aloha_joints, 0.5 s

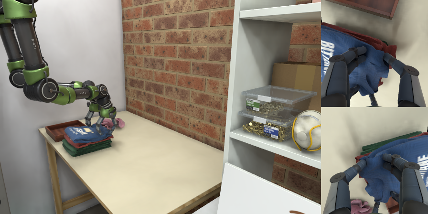R joints -23 0 83 -19 -62 -141, 447 -83 87, -22 1 -98, -96 19 21, 37, tips 0 -28 145, 12 26 146, -12 27 146. L joints -25 1 82 -19 -63 -141, 448 70 86, -22 0 -98, 96 16 -21, 38, tips 0 28 145, 12 -27 146, -12 -27 147. Torso joints 827. Base. Camera -118 -1254 587, 61 74 -27, 77 -64 0
[-0.440, 0.024, 1.437, -0.332, -1.091, -2.457, 0.30, 0.000, 0.028, 0.145, 0.012, -0.027, 0.146, -0.012, -0.027, 0.147, -0.408, 0.006, 1.457, -0.325, -1.088, -2.460, 0.30, 0.000, -0.028, 0.145, 0.012, 0.026, 0.146, -0.012, 0.027, 0.146, 0.827, 0.000, 0.000, 0.000]

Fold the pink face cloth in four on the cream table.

[-0.440, 0.017, 1.440, -0.359, -1.056, -2.440, 0.22, 0.000, 0.020, 0.143, 0.012, -0.021, 0.145, -0.012, -0.020, 0.145, -0.409, -0.004, 1.462, -0.355, -1.047, -2.438, 0.22, 0.000, -0.020, 0.144, 0.012, 0.022, 0.146, -0.012, 0.021, 0.146, 0.827, 0.000, 0.000, 0.000]
